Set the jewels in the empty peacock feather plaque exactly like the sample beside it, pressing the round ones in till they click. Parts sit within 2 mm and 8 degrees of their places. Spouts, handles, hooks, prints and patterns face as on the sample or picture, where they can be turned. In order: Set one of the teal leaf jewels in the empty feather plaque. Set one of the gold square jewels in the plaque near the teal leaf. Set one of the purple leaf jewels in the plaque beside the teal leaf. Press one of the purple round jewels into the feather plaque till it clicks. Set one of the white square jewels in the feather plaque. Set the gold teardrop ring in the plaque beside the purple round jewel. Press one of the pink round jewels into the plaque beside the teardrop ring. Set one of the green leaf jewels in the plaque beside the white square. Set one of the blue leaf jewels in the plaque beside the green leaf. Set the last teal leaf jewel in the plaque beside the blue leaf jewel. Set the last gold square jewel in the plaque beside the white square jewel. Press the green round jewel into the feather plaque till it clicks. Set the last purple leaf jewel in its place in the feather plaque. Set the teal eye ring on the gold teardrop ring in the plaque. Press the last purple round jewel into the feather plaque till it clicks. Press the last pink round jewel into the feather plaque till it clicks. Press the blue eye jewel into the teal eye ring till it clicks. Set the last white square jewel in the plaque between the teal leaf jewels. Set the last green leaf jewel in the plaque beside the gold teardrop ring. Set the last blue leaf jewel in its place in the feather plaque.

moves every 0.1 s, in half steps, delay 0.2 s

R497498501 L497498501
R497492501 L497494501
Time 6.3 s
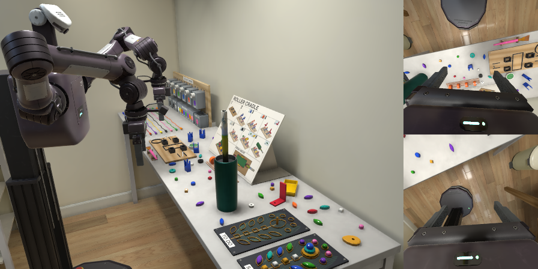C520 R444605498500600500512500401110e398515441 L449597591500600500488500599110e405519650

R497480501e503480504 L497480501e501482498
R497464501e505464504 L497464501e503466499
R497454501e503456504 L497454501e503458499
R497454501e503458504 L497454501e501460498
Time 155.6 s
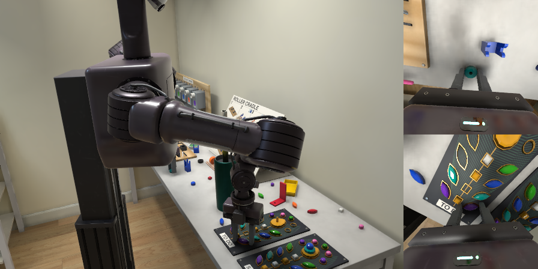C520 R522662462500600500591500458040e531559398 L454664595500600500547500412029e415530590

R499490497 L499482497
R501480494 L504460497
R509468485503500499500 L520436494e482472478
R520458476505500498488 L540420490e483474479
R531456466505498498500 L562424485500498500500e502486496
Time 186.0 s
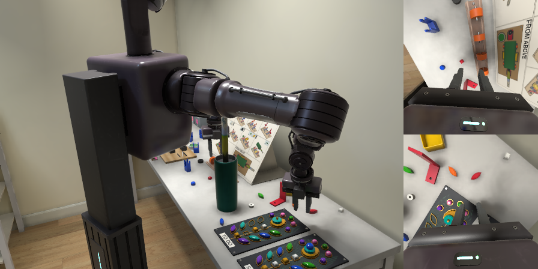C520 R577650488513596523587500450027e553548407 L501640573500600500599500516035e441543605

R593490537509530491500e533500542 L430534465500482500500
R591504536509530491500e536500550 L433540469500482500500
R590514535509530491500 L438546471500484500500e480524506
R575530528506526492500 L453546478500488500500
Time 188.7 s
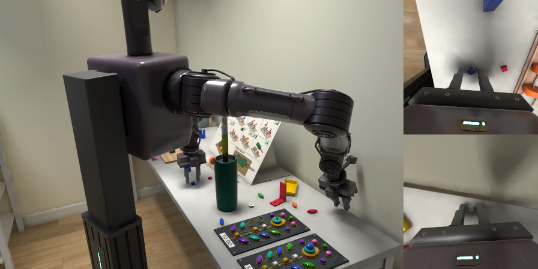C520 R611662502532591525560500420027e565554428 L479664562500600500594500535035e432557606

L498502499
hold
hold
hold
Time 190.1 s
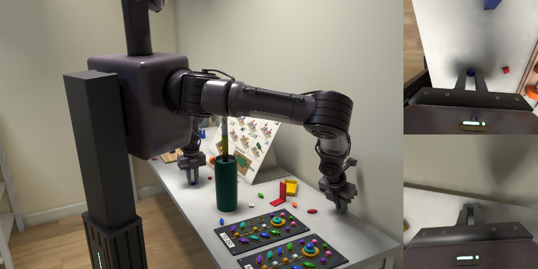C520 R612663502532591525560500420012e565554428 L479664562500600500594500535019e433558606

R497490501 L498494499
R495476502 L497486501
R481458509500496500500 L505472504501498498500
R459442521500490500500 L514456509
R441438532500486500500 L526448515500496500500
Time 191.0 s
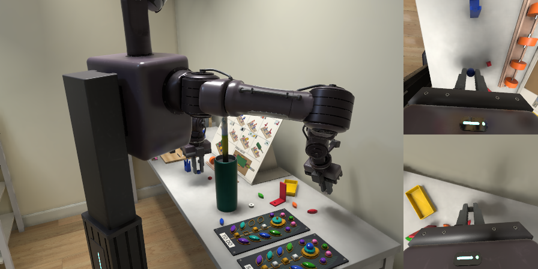C520 R596646511529591529571500429012e564549424 L488650567500600500592500540019e435550607

R416472547500480500500 L559466530500490500500
R414476548499478502500 L559468530501490498500
R415478549500478500500 L556474531501490498500
R417484545500480500500 L551478528500492500500e534486485
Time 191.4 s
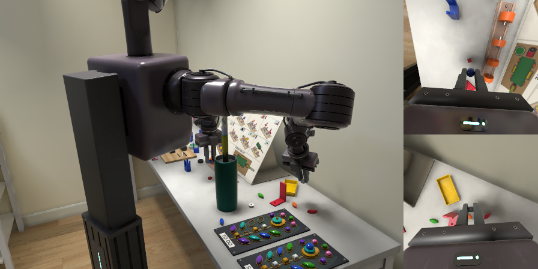C520 R577640521524591533581500441012e566549428 L502643574500600500589500546019e441546605

R426486540500482500500e516496547 L542484524500492500500e535474486
R442490530500486500500 L532488517e529478485
R462494520500492500500 L520492509501498498500e518488491
R478496510500496500500 L507496503501498498500
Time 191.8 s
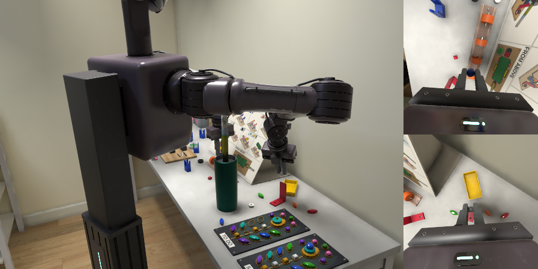C520 R562638529520591536588500453012e568548436 L512639579500600500586500551019e448542602

R489496504500498500500 L501496503
hold
hold
hold
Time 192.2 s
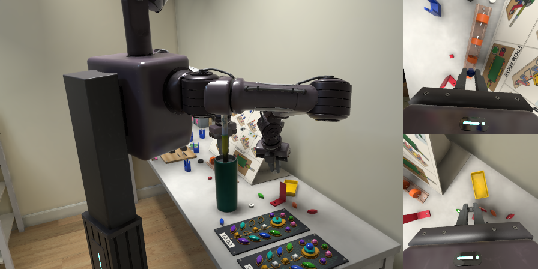C520 R559637531519591536589500455012e569548438 L513639580501600500586499552019e448541602

hold
B500500499
B500501495
B499503487
B498505477
B498506468
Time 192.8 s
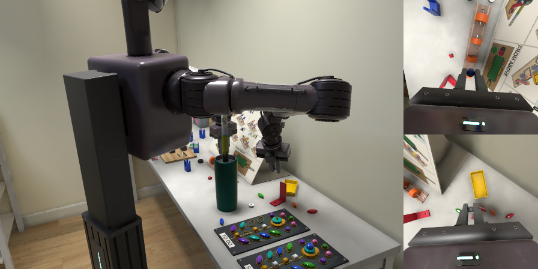C520 R560637529519591536588500453012e567548436 L515639579501600500586499550019e450541602

B498508459
B497510451
B497512444
B497513438
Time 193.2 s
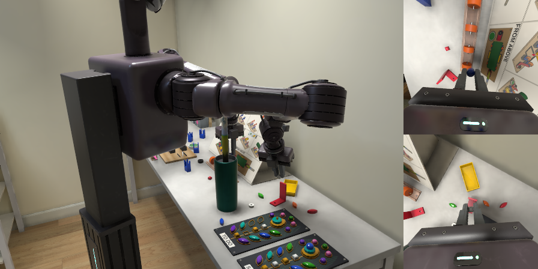C520 R562637514524591533581500441012e558548423 L524639570501600500593499537019e461541602

B497514433
B496515428
B496516424
B496516422
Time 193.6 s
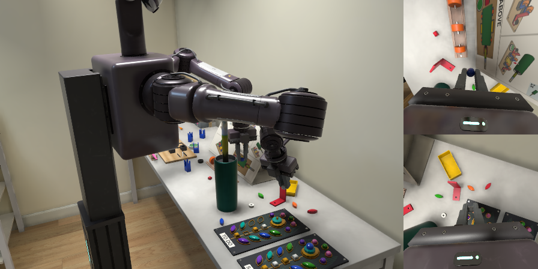C520 R561637495530591528569500427012e538548405 L534639557501600500598499520019e480541599

B496516421
B496516420
B496517420
B496516423
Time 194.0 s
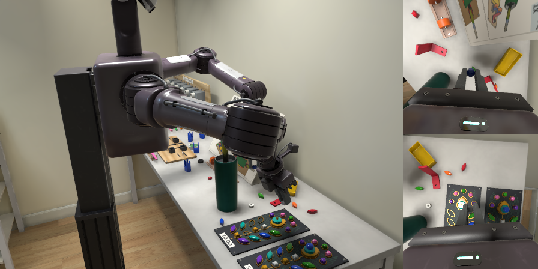C520 R554637470536591520549500413012e511548388 L543639537501600500600499496019e501541591

B496515427
B497514431
B497514436
B497512442
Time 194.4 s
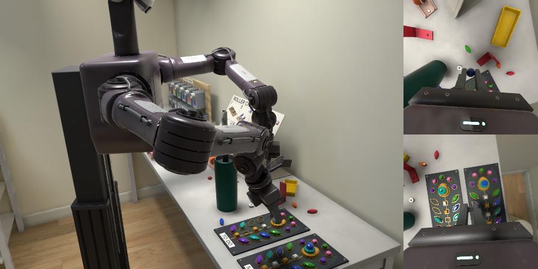C520 R543637449539591511528500404012e482548379 L547639517501600500596499473019e518541579

B497511448
B498509457
B498507465
B498505474
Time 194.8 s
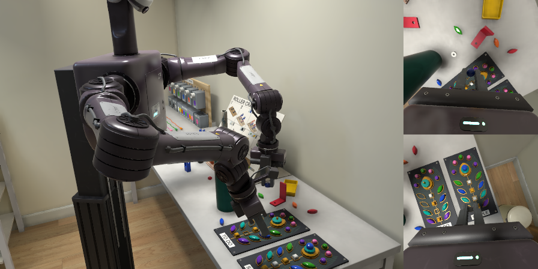C520 R532637437540591505512500401012e461548377 L547639502501600500591499458019e529541568

B499503483
B500502492
hold
L499500502
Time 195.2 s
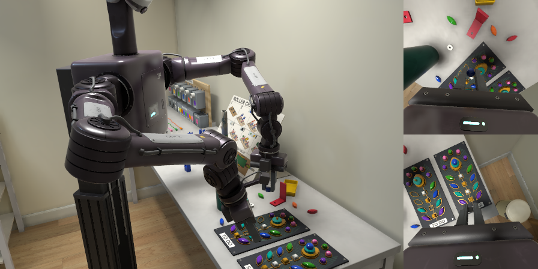C520 R528637432541591502507500400012e453548377 L547639497501600500588499453019e532541564

hold
hold
L502504492500498500500
L508510479500494500500
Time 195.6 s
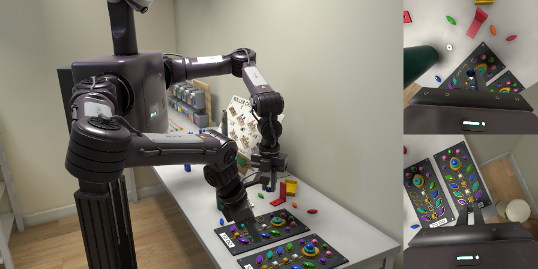C520 R528637433541591502507500400012e454548377 L547639497500600500588499453019e532541564

L513524462500490500500
L517538449500488500500
L515546454500488500500
L510546469500492500500
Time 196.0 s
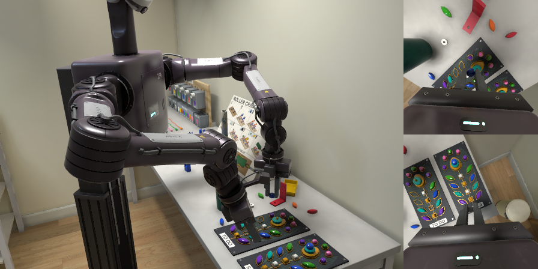C520 R528637433541591502507500400012e454548377 L550644489500600500591500459019e533545555

L504536486
L502522496498498499500
L499510502
hold
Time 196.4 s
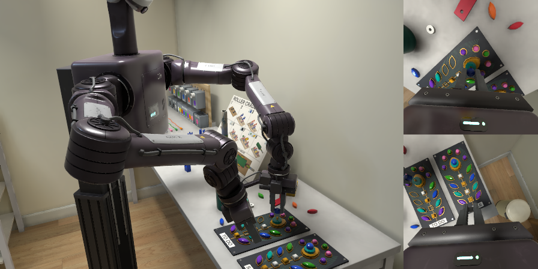C520 R528637432541591502507500400012e454548377 L552652484500600500593500463019e532551548

hold
hold
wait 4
L499504502
L497512501
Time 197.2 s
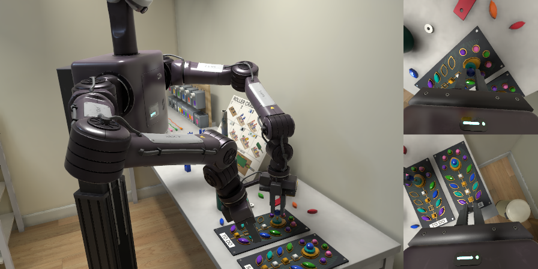C520 R528637432541591502507500400012e453548377 L552653484500600500593500463019e532551549

L497522501
L497526501
L499528502
L496528503
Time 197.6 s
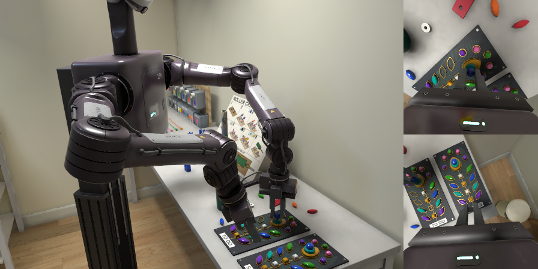C520 R528637432541591502507500400012e454548377 L552657484500600500593500463019e531554547

L497530501
L497534501
hold
hold
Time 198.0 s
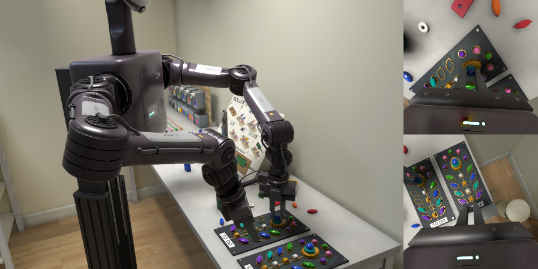C520 R527637433541591502507500400012e454548377 L552658484501600500593499463020e531555546

L496530503500502500500
hold
L496526503
L496516503
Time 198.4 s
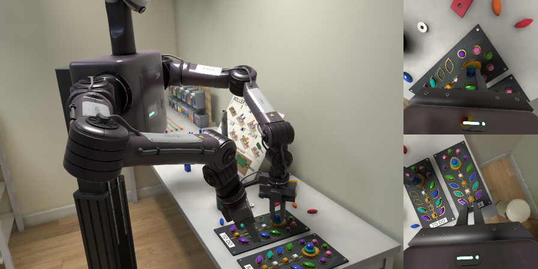C520 R528637433541591502507500400012e454549377 L552659484500600500593500462019e531555546

L496504503
L497498501
L497494501
hold
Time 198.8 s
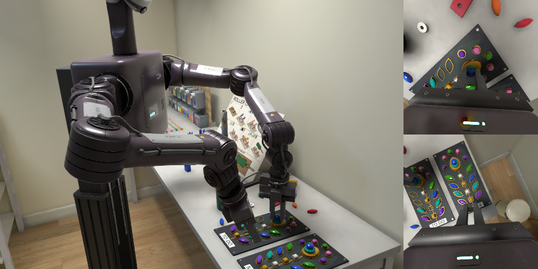C520 R528638432540591502507500400012e454549377 L552659484500600500593500462019e531555547

hold
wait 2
L497496501500500500510
L497498501500500500506
hold
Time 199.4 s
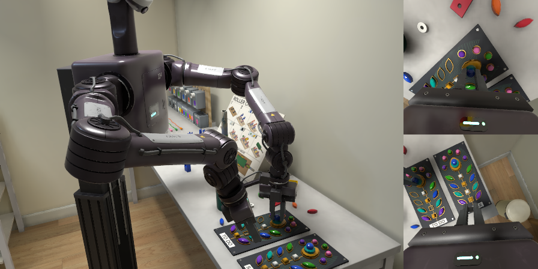C520 R528637432541591502507500400012e453548377 L552659484500600500593500462019e531555547

hold
hold
hold
hold
hold
